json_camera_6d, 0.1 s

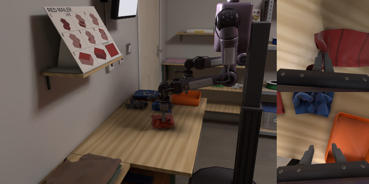R 355 -8 1897, -6 94 34, 1 -34 94, 48. L 156 168 1573, 2 92 39, 3 -39 92, 5. Base. Camera 1512, -2 -95 -32
{"right": {"position": [0.355, -0.008, 1.897], "rotation": [-0.998, -0.058, -0.012, 0.009, -0.339, 0.941], "gripper": 0.048}, "left": {"position": [0.156, 0.168, 1.573], "rotation": [-0.999, 0.008, 0.037, 0.031, -0.387, 0.922], "gripper": 0.005}, "base": [0.000, 0.000, 0.000]}

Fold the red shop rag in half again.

{"right": {"position": [0.355, -0.008, 1.897], "rotation": [-0.998, -0.058, -0.012, 0.009, -0.339, 0.941], "gripper": 0.048}, "left": {"position": [0.157, 0.146, 1.586], "rotation": [-0.999, 0.012, 0.039, 0.032, -0.364, 0.931], "gripper": 0.000}, "base": [0.000, 0.000, 0.000]}
